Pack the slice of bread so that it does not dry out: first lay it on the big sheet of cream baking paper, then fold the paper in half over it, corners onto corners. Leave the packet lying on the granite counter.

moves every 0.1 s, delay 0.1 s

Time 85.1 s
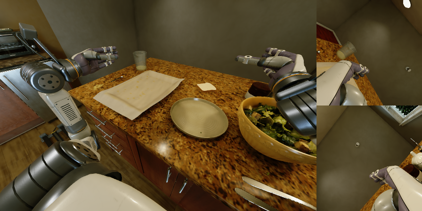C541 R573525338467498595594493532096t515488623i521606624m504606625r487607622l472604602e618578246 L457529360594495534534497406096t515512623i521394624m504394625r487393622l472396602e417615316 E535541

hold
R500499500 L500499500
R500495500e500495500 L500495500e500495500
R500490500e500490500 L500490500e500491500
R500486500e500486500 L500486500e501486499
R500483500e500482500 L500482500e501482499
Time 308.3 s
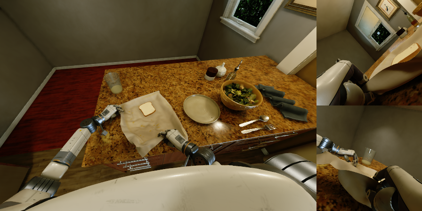C553 R504642302449584518454456577000t520561615i520571624m505542623r487552622l472555609e582622206 L431663360538574556450567446000t514459624i522450625m505450627r488453622l473451610e394621245 E491553

R493475516484501490500e472532547
R492476518484501490500e486531570
R491477519484500490500e491526586
R489478521484500490500e485518591
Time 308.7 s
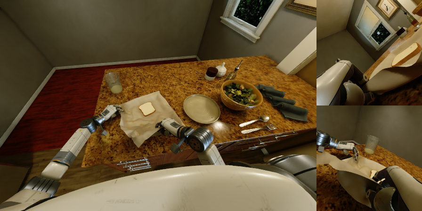C553 R500632308462592498451481585000t520561614i520571624m505542623r487552622l472555609e573635232 L431663360538574556450567445000t514459624i522450625m505451627r488453622l473451610e394621244 E491553

R488479522485500491500e483507591
R487479524487500491500e487496589
R487481526489499492500e493486584
R487483526491499493500e493480572
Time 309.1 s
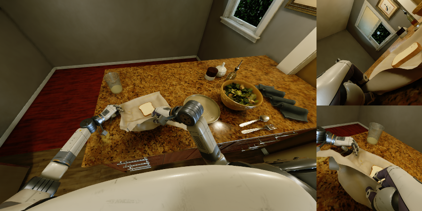C553 R496623317473594480450504586000t521562614i520571624m505541622r487552622l472555609e568634269 L431664360538574556450567445000t514459624i522450625m505451627r488453622l473451610e394621244 E491553

R487484527492500494500e490479561
R486486527494500494500e492476553
R484489528495500495500e497473548
R484491529496500495500e500470545
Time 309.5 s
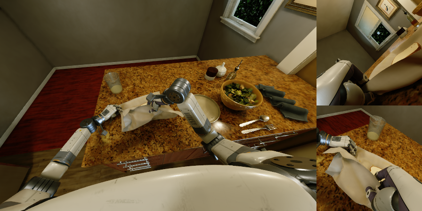C553 R490617329482594470451517585000t521562614i520571624m505540621r487552622l472555609e565624293 L431663360538574556450567446000t514459624i522450625m505451627r488453622l473451610e394621244 E491553

R485494530496500496500e498472538
R486496529497500497500
R486497526498500497500t499508494
R487497522498499497500e489484518
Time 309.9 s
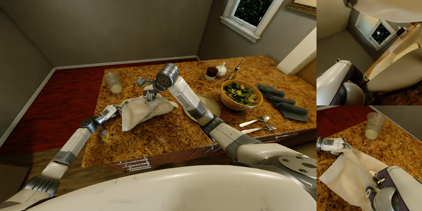C553 R484615341487593465452525584000t521562614i520571624m505539621r487552622l472555609e560614306 L431663360537574556450567445000t514459624i522450625m505451627r488453622l473451610e394621244 E491553

R492499513e497488512
R498500505
R501500500
hold
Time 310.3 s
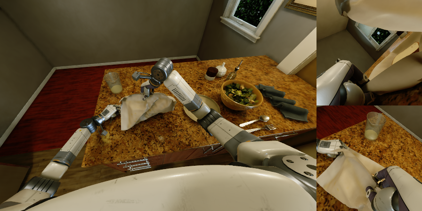C553 R482615344489593464451526583000t521562614i520571624m505539621r487552622l472555609e560610309 L431663360538574556450567446000t514459624i522450625m505451627r488453622l473451610e394621244 E491553

hold
hold
hold
hold
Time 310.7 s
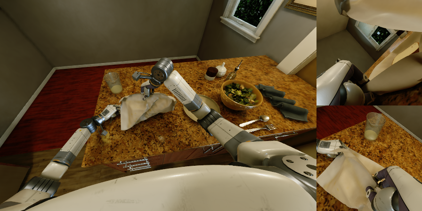C553 R482615344489593464451526583000t521562614i520571624m505539621r487552622l472555609e560610309 L431663360538574556450567446000t514459624i522450625m505451627r488453622l473451610e394621244 E491553

hold
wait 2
R494504510499500499500e499492507
R489508521498500498500e497482515
R486509527498500497500e496475520
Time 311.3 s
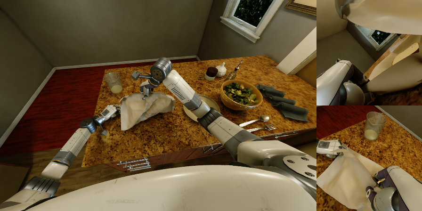C553 R480616348491592463452528583000t521562614i520571624m505538620r487552622l472555609e559607312 L431663360538574556450567446000t514459624i522450625m505451627r488453622l473451610e394621244 E491553

R485510528498500497500e492476519
R485512528498500497500e490477517
R486514527498500497500e486480514
R487516526498500498500e483486509
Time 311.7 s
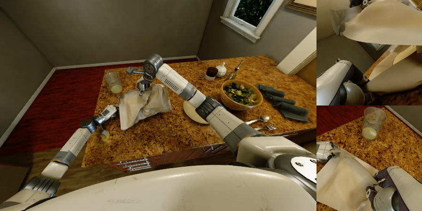C553 R474621360496591459453534581000t521562614i520571624m505538620r487552622l472555609e555597319 L431663360538574556450567446000t514459624i522450625m505450627r488453622l473451610e394621244 E491553

R487518524499500498500
R488520523
R488522522500500499500
R489523521500500499500
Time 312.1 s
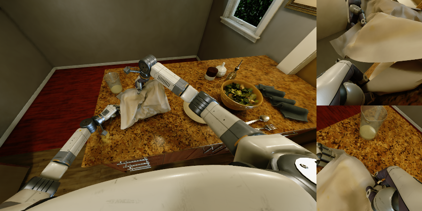C553 R469630370498590457453537580000t521562613i520571624m505538620r487552622l472555609e546593321 L431663360538574556450567446000t514459624i522450625m505450627r488453622l473451610e394621244 E491553

R490524518
R491527516502500500500
R492528514503500500500
R494526512503500500500e487496499
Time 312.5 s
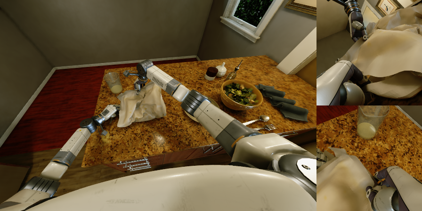C553 R465641377499591459453536581000t521562613i520571624m505538620r487552622l472555609e537591320 L431663360538574556450567446000t514459624i522450625m505450627r488452622l473451610e394621244 E491553

R495522510e490492501
R497513507502500501500 L500500500500500500500
hold
hold
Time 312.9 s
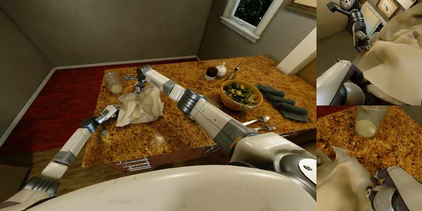C553 R464647380499592460452534581000t521562613i520571624m505538620r487552622l472555609e534590321 L431663360538574556450567446000t514459624i522450625m505450627r488452622l473451610e394621244 E491553

hold
hold
hold
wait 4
R503492496499503499500
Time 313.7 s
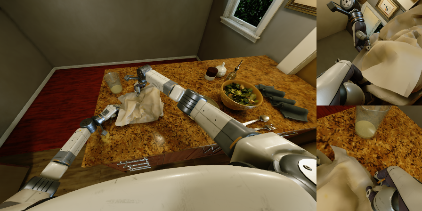C553 R464647380499592461453534581000t521562613i520571624m505538620r487552622l472555609e534590321 L431663360538574556450567446000t514459624i522450625m505450627r488452622l473451610e394621244 E491553

R507483492499505499500
R509477489499506499500
R510477488498506499500
R509478486498505500500
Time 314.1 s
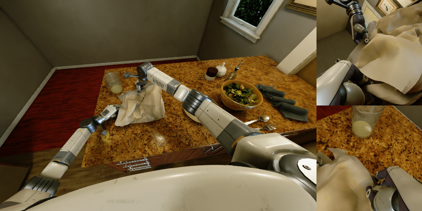C553 R467638376497591459460536584000t521563613i520571624m505538620r487552622l472555609e542591322 L431663360538574556450567446000t514459624i522450625m505450627r488452622l473451610e394621244 E491553

R509479485499505500500
R509480484500504500500
R510481483500503500500
R511482481500502500500
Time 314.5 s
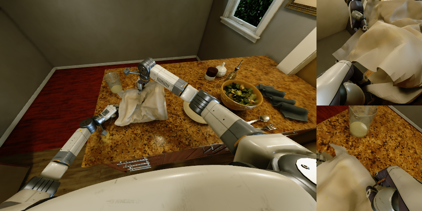C553 R471630369494591460465536587000t521563613i520571624m505538620r487552622l472555609e550593321 L431663360538574556450567446000t514459624i522450625m505450627r488452622l473451610e394621244 E491553

R510483480501502500500t499507496
R509485482501502500500
R508486484
R505492491500501500500
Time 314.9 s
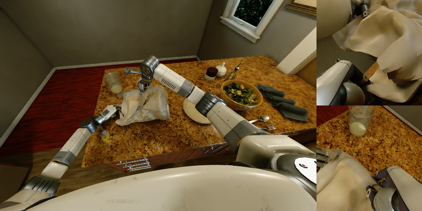C553 R475623361493592462468534588000t521563613i520572624m505538620r487552622l472555609e557595321 L431663360538574556450567446000t514459624i522450625m505450627r488452622l473451610e394621244 E491553

hold
R500500500
hold
hold
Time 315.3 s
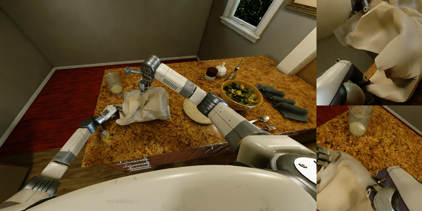C553 R475622360492592462468534588000t521563613i520572624m505538620r487552622l472555609e557595320 L431663360538574556450567446000t514459624i522450625m505450627r488452622l473451610e394621244 E491553

hold
hold
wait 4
R504496489501497502500
R509492479502495504500
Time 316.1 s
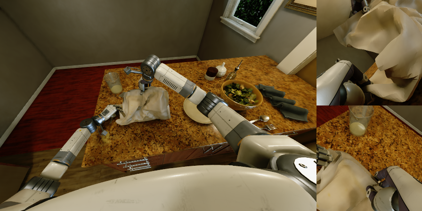C553 R476622359492592462466533588000t521564613i520572624m505538620r487552622l472555609e559595320 L431664360538574556450567445000t514459624i522450625m505450627r488452622l473451610e394621244 E491553

R513490473502495505500e525507493
R513489472502495505500
R513491471502495504500
R513494471502495504500
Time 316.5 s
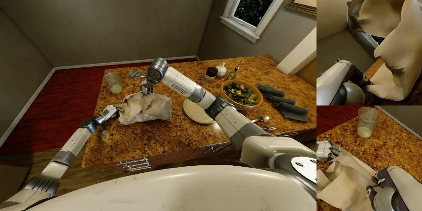C553 R481617347488593465458527586000t521564613i520572624m505538620r487552622l472555609e569599317 L431663360538574556450567446000t514459624i522450625m505450627r488452622l473451610e394621244 E491553

R514496470502496504500
R515498470502497504500
R516500470503498504500
R516503471503498504500
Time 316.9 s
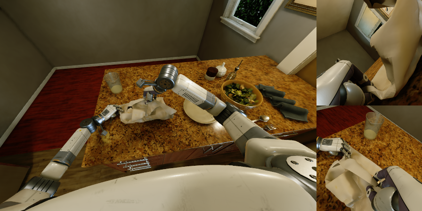C553 R487616335484594469453521586000t521564613i520572624m505538620r487552622l472555609e579603310 L431663360538574556450567446000t514459624i522450625m505450627r488452622l473451610e394621244 E491553

R515506471504499504500
R515509471504499505500
R515512472505499505500
R515514473506500506500
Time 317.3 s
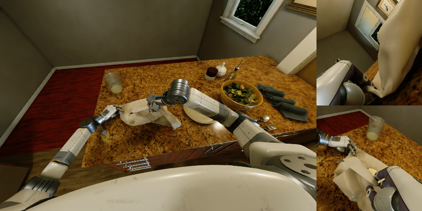C553 R493620323478594475450511586000t521564613i520572624m505538621r487552622l472555609e591607300 L431663360538574556450567446000t514459624i522450625m505450627r488452622l473451610e394621244 E491553

R514516473507500506500
R514518474509500507500
R513520475511500508500
R513522476513500509500
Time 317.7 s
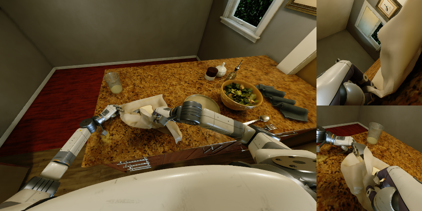C553 R499628312468594488450494586000t521564613i520572624m505539621r487552622l472555609e605610283 L431663360538574556450567445000t514459624i522450625m505450627r488452622l473451610e394621244 E491553

R512522478515500509500e533495448
R511522479515500509500e528493449
R509520481514500508500e521494451
R508517485511500506500e514495457
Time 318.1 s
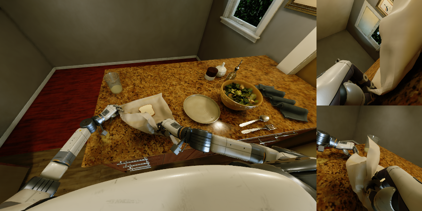C553 R502636304456589508452469582000t521564613i520572624m505539621r487552622l472555609e617608261 L431663360538574556450567446000t514459624i522450626m505450627r488452622l473451610e394621244 E491553

R505511491507500504500e508496474 L499500501
R502505497
hold
hold
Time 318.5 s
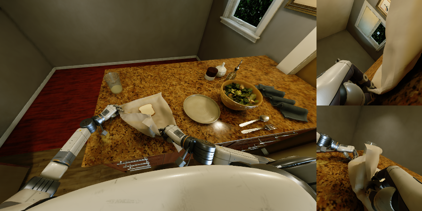C553 R504639302453587513453462580000t521564613i520572624m505539621r487552622l472555609e619607255 L431663360538574556450567445000t514459624i522450626m505450627r488452622l473451610e394621244 E491553

hold
hold
hold
hold
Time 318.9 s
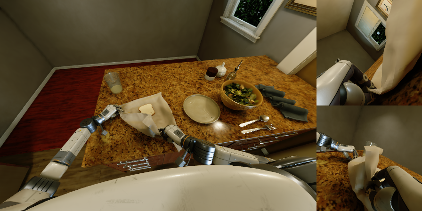C553 R504639302453587513453463580000t521564613i520572624m505539621r487552622l472555609e619607255 L431663360538574556450567445000t514459624i522450626m505450627r488452622l473451610e394621244 E491553

hold
hold
hold
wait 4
L500499500t503480491i498512495m499508495l499499500
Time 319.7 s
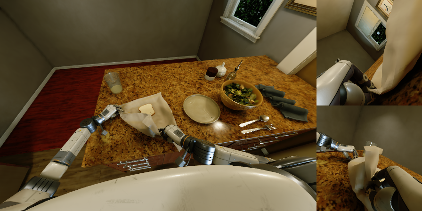C553 R504639302453587513453463580000t521564613i520572624m505539621r487552622l472555609e619607255 L431663360538574556450567445000t514459624i522450626m505450627r488452622l473451610e394621244 E491553

L500497500t502492496i498502499m499499498r499492501l499495500
L500497500t501509500i499487501m499486499r500486501l498484501
L500497500t501517501i499485500m501481499r499477501l499481500
L500496500t502519501i499481499m500483499r500484500l500486500
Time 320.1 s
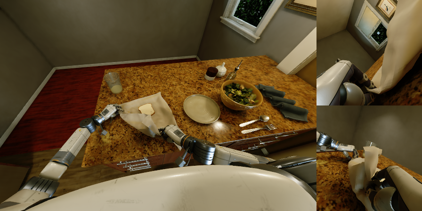C553 R504639302453587513453463580000t521564613i520572624m505538620r487552622l472555609e619607255 L431662360538574556450567445003t514461623i522444626m504443625r487442623l471441610e393621244 E491553

L500496499t500511500i499489499r500492499l501493499
L495496495m500497500l501495499
L490496490
L487495487
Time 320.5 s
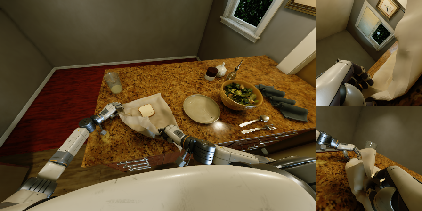C553 R504639302453587513453463580000t521564613i520572624m505538620r487552622l472555609e619607255 L429661359538574556450567445031t515476624i521430625m504430625r487431622l472429609e391619242 E491553

L487494486
L488493486
L487489486
L485482483
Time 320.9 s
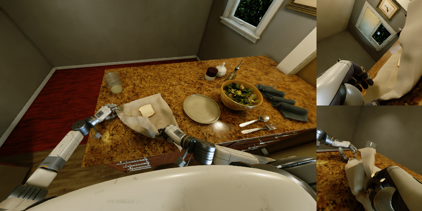C553 R504639302453587513453463580000t521564613i520572624m505538620r487552622l472555609e619607255 L424658353538574556450567445031t515476624i521430625m504430625r487431622l472428609e386617236 E491553

L484474480
L483470478
L483470478
L485474481
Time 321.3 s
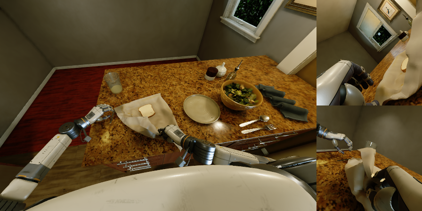C553 R504639302453587513453463580000t521564613i520572624m505538620r487552622l472555609e619607255 L417647344537574556450567445031t515476624i521430625m504430625r487431622l472428609e377608226 E491553

L489480486
L494488492
hold
hold
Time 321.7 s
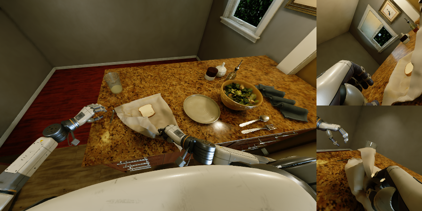C553 R504639302453587513453463580000t521564613i520572624m505538620r487552622l472555609e619607255 L413639339538574556450567446031t515476624i521430625m504430625r487431622l472428609e374603222 E491553

hold
hold
R502508498505501501500
R504516495509502503500
R505520492511502503500
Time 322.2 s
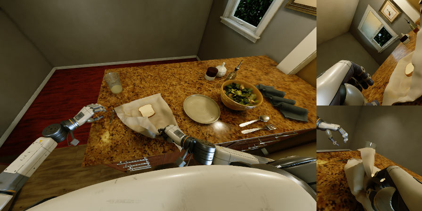C553 R504641301452586517455459579000t521564613i520572624m505538620r487552622l472555609e619608248 L413640339538574556450567445031t515476624i521430625m504430625r487431622l472428609e374603222 E491553

R505520492511501503500
R504521493511502503500
R504521494511503503500
R503519494510504501500
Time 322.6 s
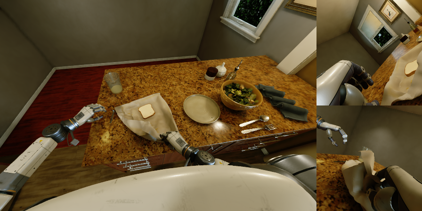C553 R506650299449580532459444572000t521564613i520572624m505538620r487552622l472555609e611611225 L413640339538574556450567446031t515476624i521430625m504430625r487431622l472428609e374603222 E491553

R502517495509504500500
R502517496508505499500
R503518495507505498500
R503516495506505498500
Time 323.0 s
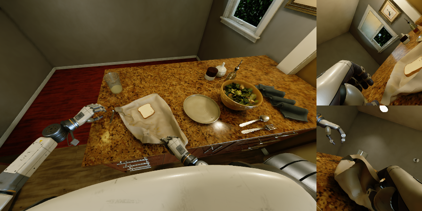C553 R507657297451575545463436567000t521564613i520572624m505538620r487552622l472555609e581614194 L413640339538574556450567446031t515476624i521430625m504430625r487431622l472428609e374603222 E491553

R501509498
hold
hold
hold
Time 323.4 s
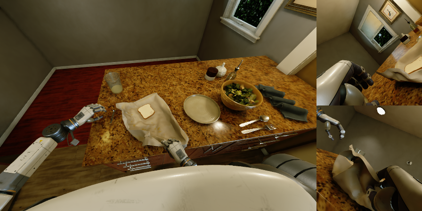C553 R508660296454574550464434566000t521564613i520572624m505538620r487552622l472555609e570613188 L413640339538574556450567446031t515476624i521430625m504430625r487431622l472428609e374603222 E491553

hold
hold
hold
hold
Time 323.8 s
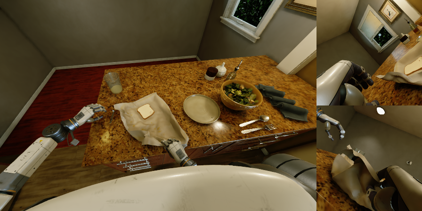C553 R508660297454574550464433566000t521564613i520572624m505538620r487552622l472555609e570613188 L413640339538574556450567446031t515476624i521430625m504430625r487431622l472428609e374603222 E491553

hold
R501500500
hold
hold
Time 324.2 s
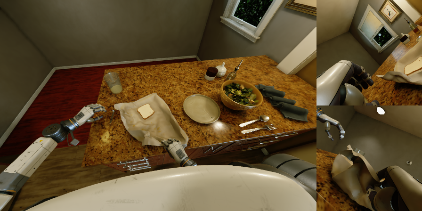C553 R508660297454574550465433566000t521564613i520572624m505538620r487552622l472555609e570613188 L413640339538574556450567446031t515476624i521430625m504430625r487431622l472428609e374603222 E491553

hold
hold
hold
hold
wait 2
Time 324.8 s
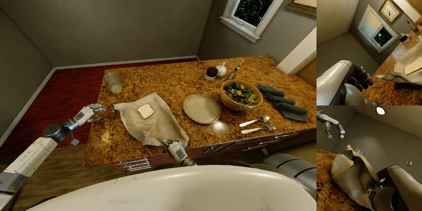C553 R508660297454574550465433566000t521564613i520572624m505538620r487552622l472555609e570613188 L413640339538574556450567446031t515476624i521430625m504430625r487431622l472428609e374603222 E491553

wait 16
Rt497497501i501492499m499506502r500504500l500503500
Rt495478508i501495500m499514503r500509500l500508500
Rt494464511i501497501m499525505r500514500l500514500
Rt496464509i500500501m500527504r501509500l500510500
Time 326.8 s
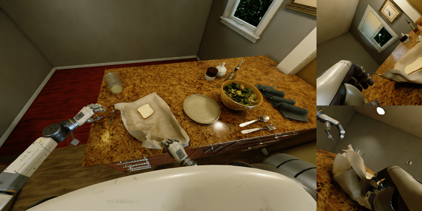C553 R508660297454574550465433566000t518546620i521568624m504551623r487561622l472562609e570613188 L413640339538574556450567446031t515476624i521430625m504430625r487431622l472428609e374603222 E491553

Rt497470505m501523502r500509500l500509500
Rt499489501m500509500l500505500
Rt500499500m500501500
hold
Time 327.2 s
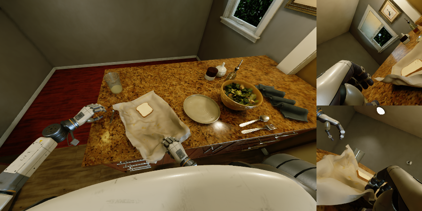C553 R508660297454574549465434566033t515521625i521569625m504571625r487570622l472571609e570613188 L413640339538574556450567446031t515476624i521430625m504430625r487431622l472428609e374603222 E491553

Rt500503500
hold
hold
hold
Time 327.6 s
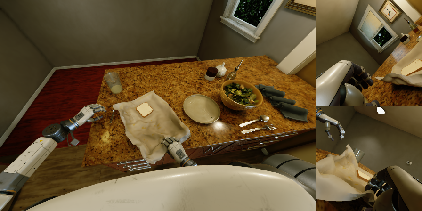C553 R508660297454574549465434566030t515524625i521569625m504570625r487570622l472572609e570613188 L413640339538574556450567446031t515476624i521430625m504430625r487431622l472428609e374603222 E491553

hold
hold
hold
hold
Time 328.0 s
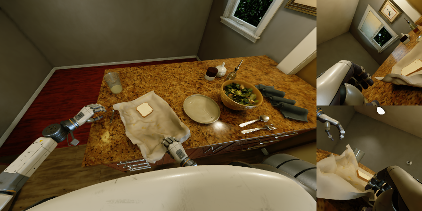C553 R508660297454574549465433566030t515524625i521569625m504570625r487570622l472572609e570613188 L413640339538574556450567446031t515476624i521430625m504430625r487431622l472428609e374603222 E491553

hold
hold
hold
hold
hold
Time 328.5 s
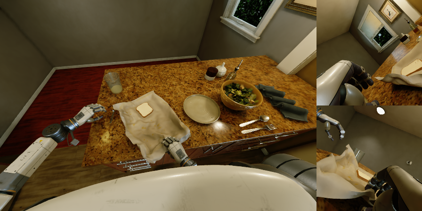C553 R508660297454574549465434566030t515524625i521569625m504570625r487570622l472572609e570613188 L413640339538574556450567446031t515476624i521430625m504430625r487431622l472428609e374603222 E491553

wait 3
R505499494500498501500t500495500i500505500m500504500r500505500l500505500e509496499
R510497489500496501500t500492500i500508500m500508500r500508500l500508500e521492499
R513497486500494501500e528489500
R513496486500494501500e528489501
R513496486499494501500e526488500
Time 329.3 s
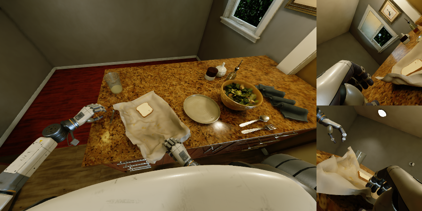C553 R512659292450573546461433563044t515517625i521577625m504577625r487577622l472579609e580609188 L413640339538574556450567446031t515476624i521430625m504430625r487431622l472428609e374603222 E491553

R513493487498494500500e526487500
R513487488496495499500e535482504
R513481489494496498500e545478511
R511480491494496498500e547476516
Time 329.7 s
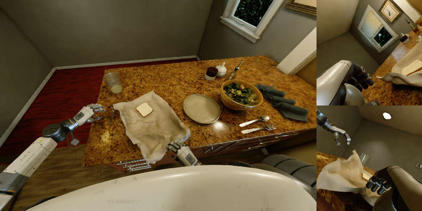C553 R518655286447575539456436563046t515516625i521577625m504577625r487578622l472579609e595601190 L413640339538574556450567446031t515476624i521430625m504430625r487431622l472428609e374603222 E491553

R510483493494496498500e542478519
R505489496e525487513
Re508496504
hold
